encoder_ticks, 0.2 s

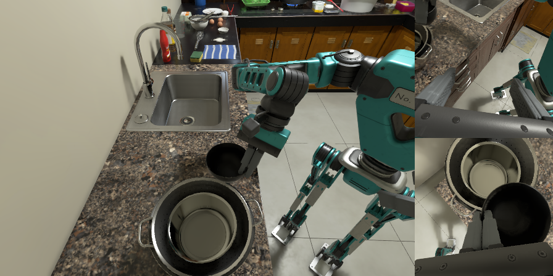R joints 82 46 -59 106 -110 102 36, 512 -217 228, 42 0 -91, 25 -96 12, 6. L joints 80 44 -58 110 123 -75 140, 367 36 280, -20 -75 -63, -96 29 -4, 94. Torso joints 222. Camera 773 -52 639, -46 -53 -71, -74 68 -3
2979,2573,1379,3258,796,3205,2459,6,2958,2546,1391,3305,3448,1197,3646,94,222

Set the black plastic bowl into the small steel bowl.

2978,2503,1359,3133,747,3163,2405,5,2958,2546,1391,3306,3448,1197,3646,94,222
